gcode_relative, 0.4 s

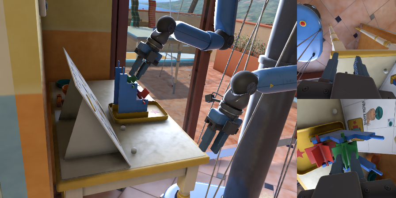R 439 -181 177, 50 -1 -87, 87 -3 50, 20. L 305 179 52, 29 -4 -96, 96 -3 29, 38. Base. Camera 757 700 471, -37 -84 -39, -93 36 9

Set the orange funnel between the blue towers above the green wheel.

T1 G91 G1 X-23.8 Y-21.2 Z48.7 A4.1 B-0.2 C-5.2 S19.8
